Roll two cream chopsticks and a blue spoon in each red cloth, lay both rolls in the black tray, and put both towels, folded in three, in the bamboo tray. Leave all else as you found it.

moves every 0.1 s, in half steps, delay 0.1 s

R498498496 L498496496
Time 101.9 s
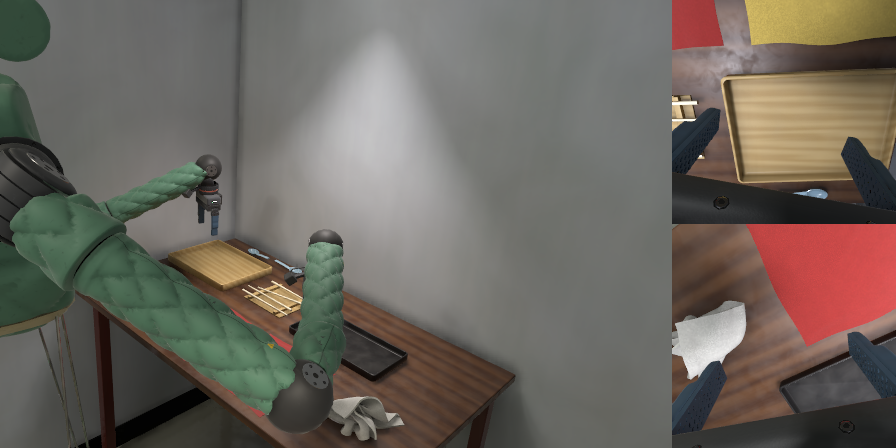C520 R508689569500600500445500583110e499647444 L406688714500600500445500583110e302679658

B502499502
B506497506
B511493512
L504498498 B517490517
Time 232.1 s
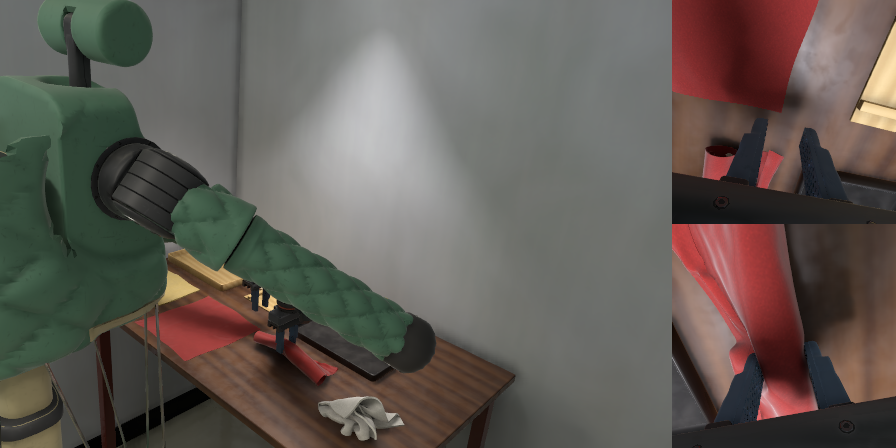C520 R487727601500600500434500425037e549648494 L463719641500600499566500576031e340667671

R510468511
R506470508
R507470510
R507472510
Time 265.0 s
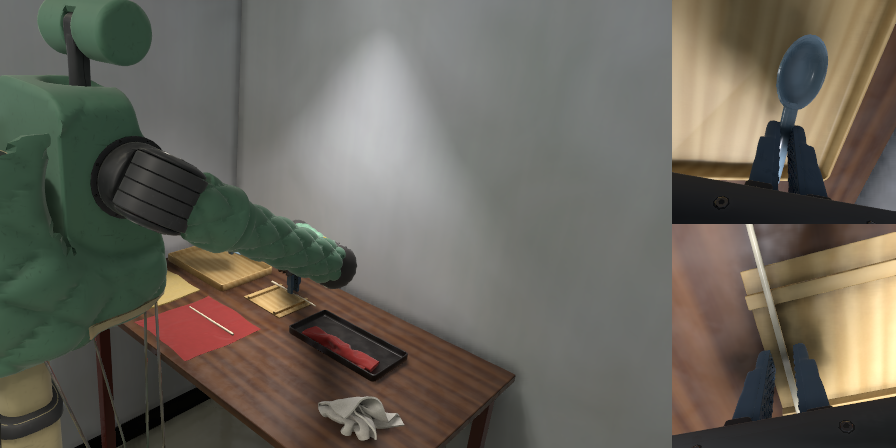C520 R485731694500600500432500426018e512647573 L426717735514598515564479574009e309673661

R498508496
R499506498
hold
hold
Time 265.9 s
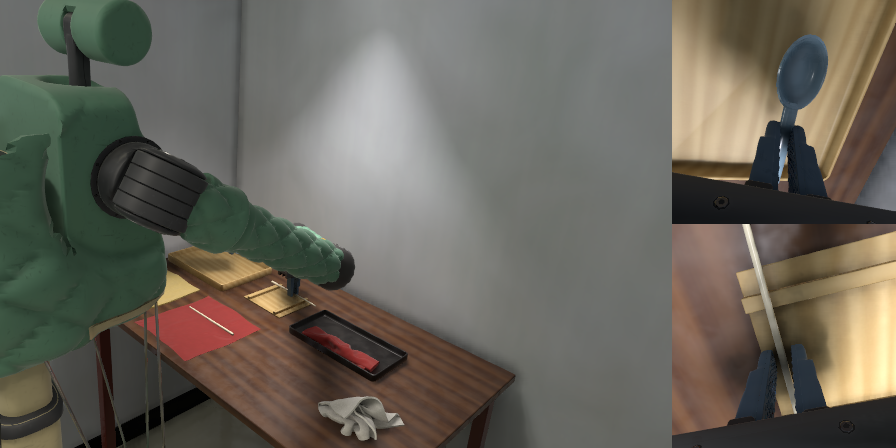C520 R485734694500600500432500426015e511648573 L426717735514598515564479574009e309673661

hold
R501496497500500500497
hold
R498496496500500500497
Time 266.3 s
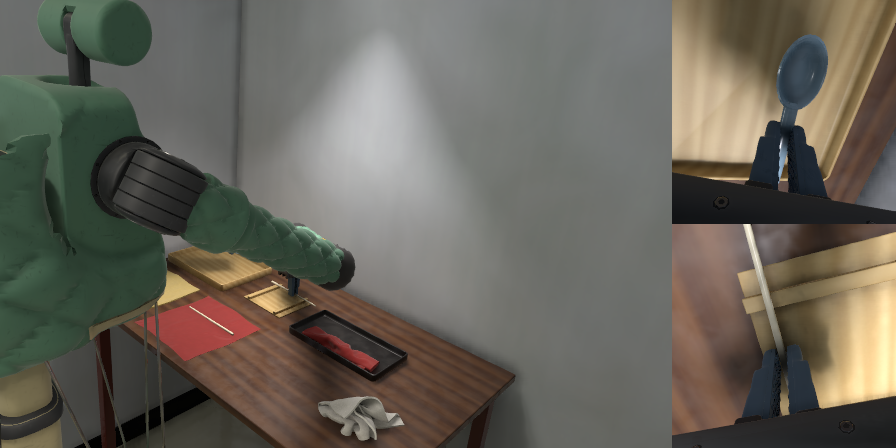C520 R485733694500600500432500426008e512648573 L426717735514598515564479574009e309673661

hold
hold
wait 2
R501478497500500500507
R498462496
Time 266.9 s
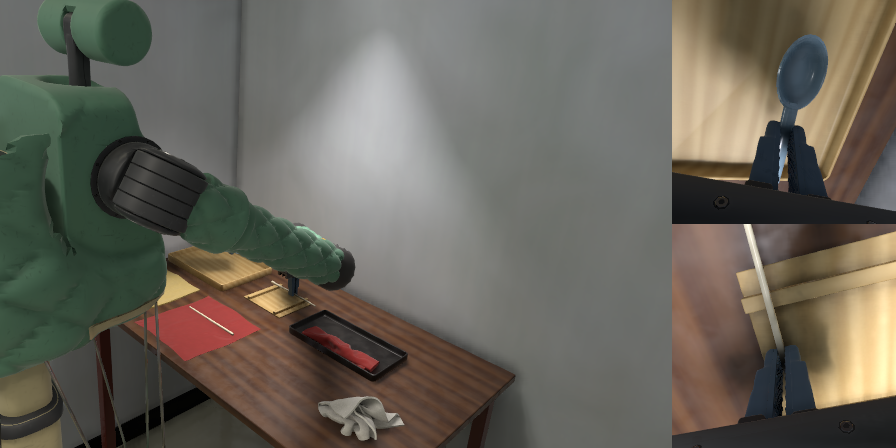C520 R485733694500600500432500426005e512648573 L426717735514598515564479574009e309673661

R494458492
R483464484
R468470471e504496500
R453478459e505502493
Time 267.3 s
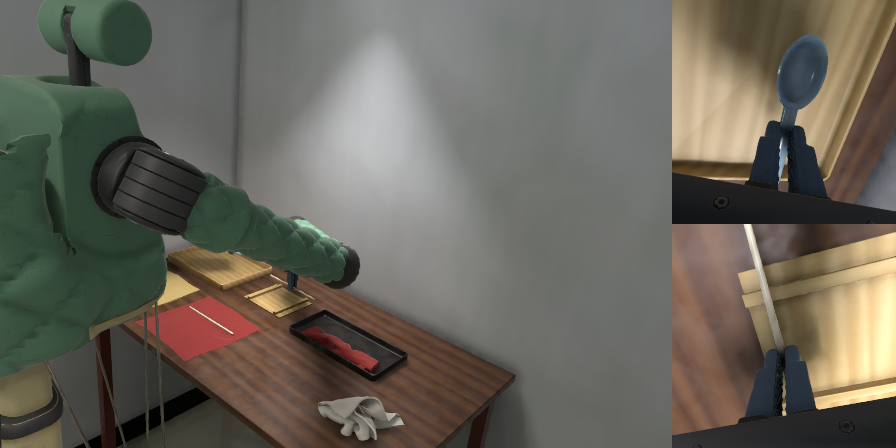C520 R483726692500600500432500426005e515646571 L426717735514598515564479574009e309673661

R445484451e503512487
R438490446e500516487
R441494449
R444496454
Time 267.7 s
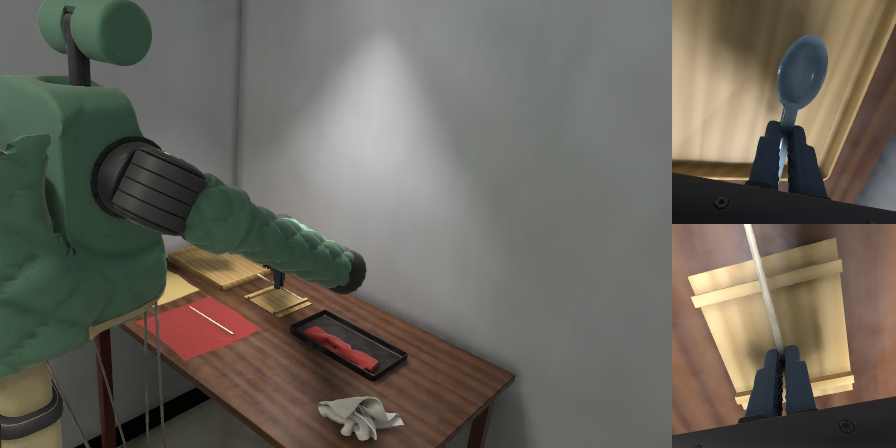C520 R471723683501600500432500426005e519647566 L426717735514598515564479574009e309673661

R445498456498498501500
R446500458
R444500459
R444500459
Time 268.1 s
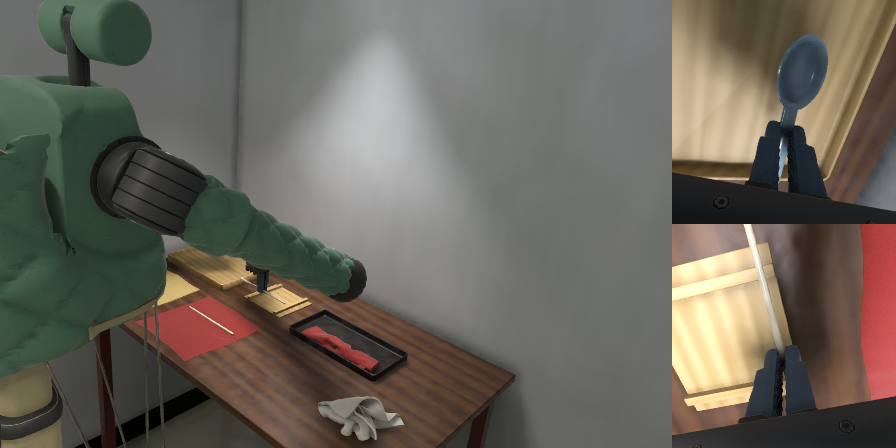C520 R459723673500600500433500426005e519651563 L426717735514598515564479574009e309673661

R443502457500498500500e488514499
R447502457e489512501
R448504459
R449506460
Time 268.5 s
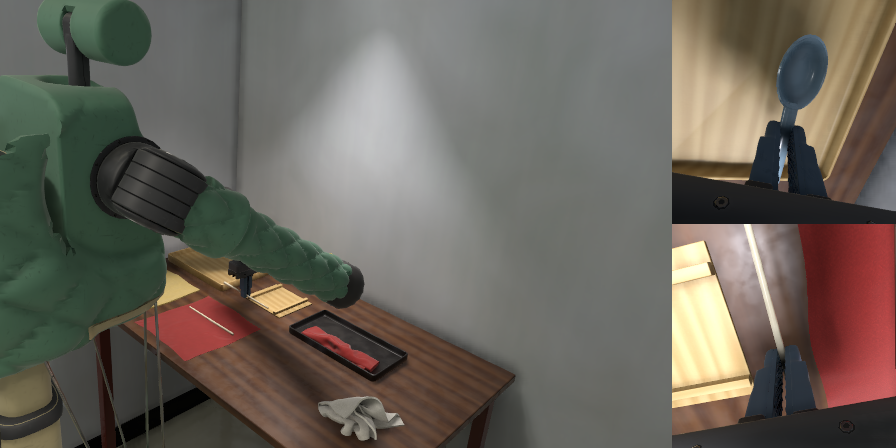C520 R446724665501600500434500425005e517654561 L426717735514598515564479574009e309673661

R451508460
R455510460500498500500
R464518464
R469526469
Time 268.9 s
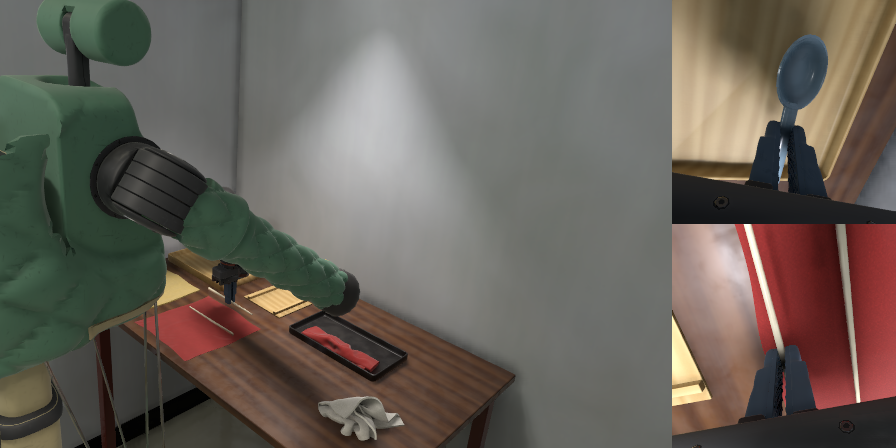C520 R436726657501600500434500425005e515658559 L426717735514598515564479574009e309673661

R477528476
R485520483
R490508489
hold
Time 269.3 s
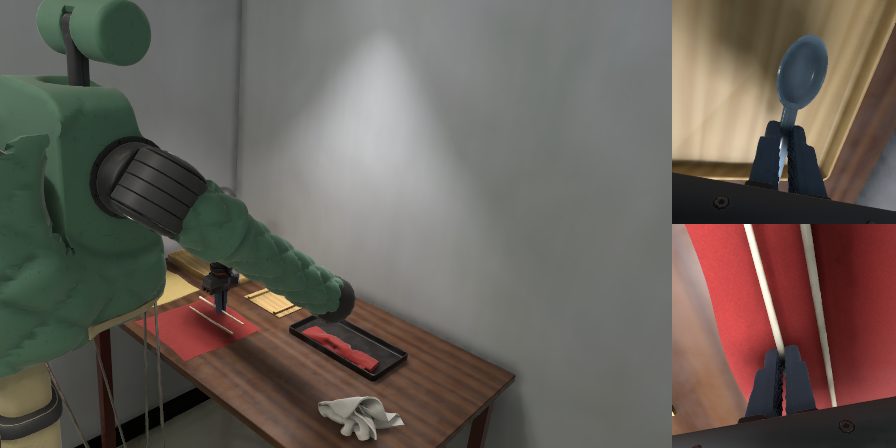C520 R430732652501600500434500425005e513663558 L426717735514598515564479574009e309673661

hold
hold
R501500497
R501502497
R501506497
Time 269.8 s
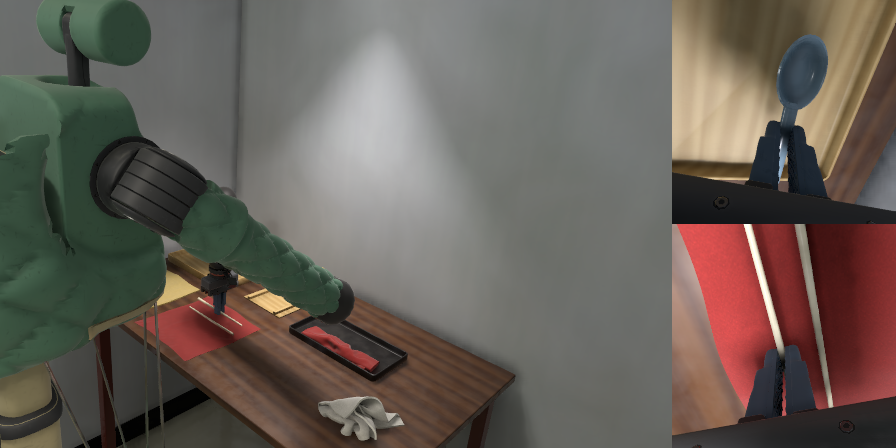C520 R430733651501600500434500425005e513663557 L426717735514598515564479574009e309673661

R501508497
R499508498
R499506498
R501504497
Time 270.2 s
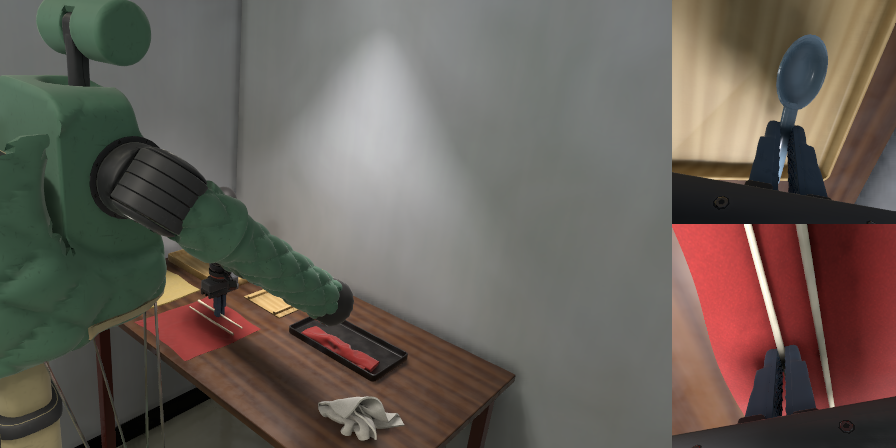C520 R430735651500600500434500425005e512664557 L426717735514598515564479574009e309673661

R501502497
hold
hold
hold
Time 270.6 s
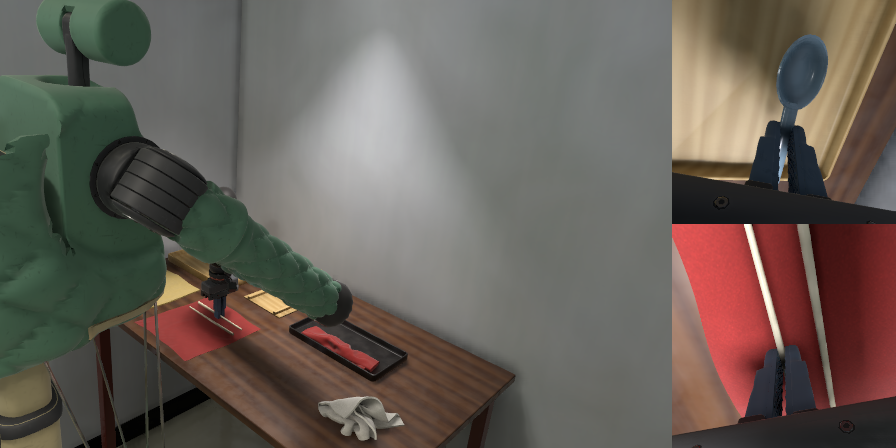C520 R430736651501600500434500425005e512664557 L426717735514598515564479574009e309673661

R499496498500500500510
hold
hold
R501498497
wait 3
R501476497 L502496495
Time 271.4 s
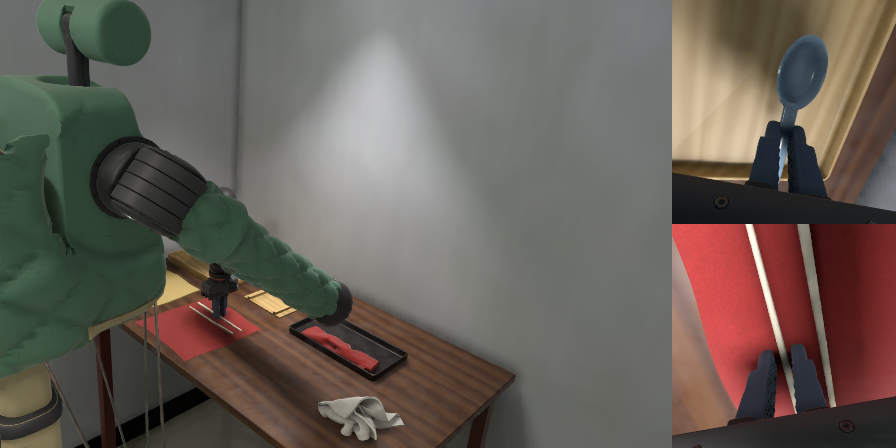C520 R430736651501600499434500425015e512664557 L426717735514598515564479574009e309673661

R503456496e510482511 L506496490
R507452492501506502500e513482505 L513496480
R513458487501514502500 L518496469
R534464474500522500500 L525496452
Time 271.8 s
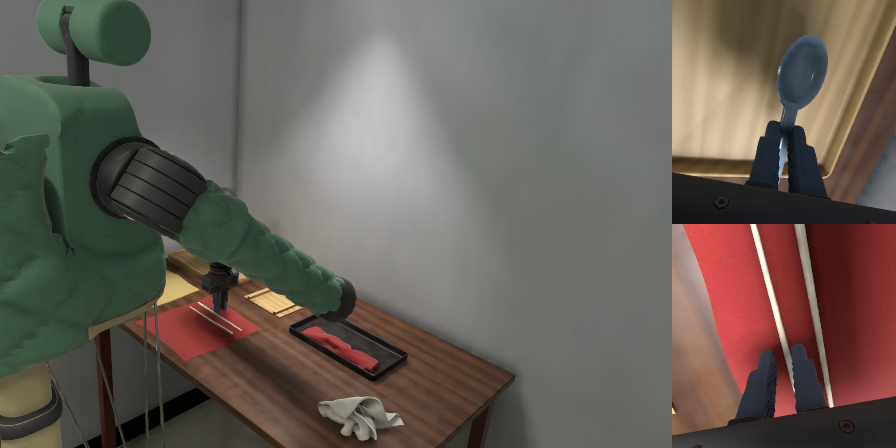C520 R430729651500600500433500426015e514661557 L427717733514598515564479574009e310673660

R551472464500526500500 L530496438499500503500
R565480456500528500500 L533498428
R572484451500530500500 L533500423
R568488453500530500500 L530500421498500501500
